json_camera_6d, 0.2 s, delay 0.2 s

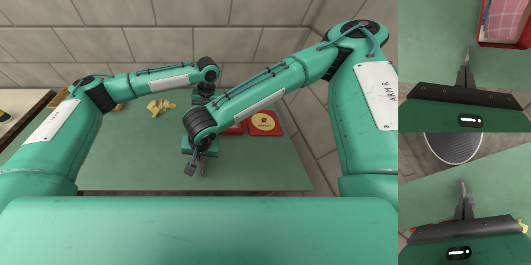R 3 94 495, 0 53 85, -99 -9 5, 2. L 26 -80 617, -1 64 77, 99 9 -6, 2. Base. Head 0 54. Camera 665, 0 -58 -82
{"right": {"position": [0.003, 0.094, 0.495], "rotation": [-0.107, 0.843, -0.527, -0.994, -0.092, 0.055], "gripper": 0.002}, "left": {"position": [0.026, -0.080, 0.617], "rotation": [0.112, -0.761, 0.639, 0.994, 0.093, -0.063], "gripper": 0.002}, "base": [0.000, 0.000, 0.000], "head": [0.002, 0.948]}

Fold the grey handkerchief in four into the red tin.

{"right": {"position": [0.029, 0.067, 0.445], "rotation": [-0.008, 0.849, -0.529, -1.000, -0.012, -0.003], "gripper": 0.005}, "left": {"position": [0.032, -0.109, 0.570], "rotation": [0.017, -0.766, 0.643, 1.000, 0.019, -0.004], "gripper": 0.000}, "base": [0.000, 0.000, 0.000], "head": [0.003, 0.948]}
